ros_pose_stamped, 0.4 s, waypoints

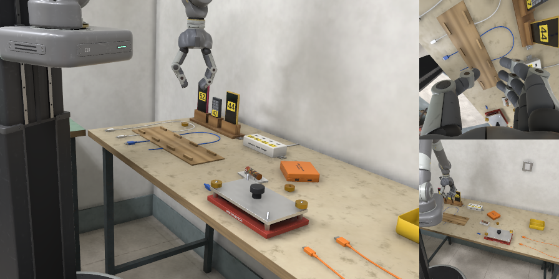R 176 465 213, 0 0 -100, 82 58 0, 39, tips 0 -32 176, 30 30 178, 0 30 178, -30 29 178. Base. Camera 874 -800 458, -42 86 -30, 89 46 5
pose: {position: {x: 0.1755, y: 0.4653, z: 0.2128}, orientation: {x: 0.459, y: 0.889, z: 0.000, w: 0.003}}
gripper: {position: 0.0391}
thumb: {thumb_x: 0.0000, thumb_y: -0.0320, thumb_z: 0.1759}
index: {index_x: 0.0303, index_y: 0.0300, index_z: 0.1779}
middle: {middle_x: 0.0000, middle_y: 0.0304, middle_z: 0.1778}
ring: {ring_x: -0.0303, ring_y: 0.0294, ring_z: 0.1780}
base: {forward: 0.0000, left: 0.0000, turn_left: 0.000}

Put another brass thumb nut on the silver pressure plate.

pose: {position: {x: 0.1219, y: 0.5366, z: 0.2122}, orientation: {x: 0.108, y: 0.994, z: 0.000, w: 0.000}}
gripper: {position: 0.0393}
thumb: {thumb_x: 0.0000, thumb_y: -0.0318, thumb_z: 0.1753}
index: {index_x: 0.0303, index_y: 0.0295, index_z: 0.1781}
middle: {middle_x: 0.0000, middle_y: 0.0308, middle_z: 0.1779}
ring: {ring_x: -0.0303, ring_y: 0.0296, ring_z: 0.1780}
base: {forward: -0.0002, left: 0.0000, turn_left: 0.000}
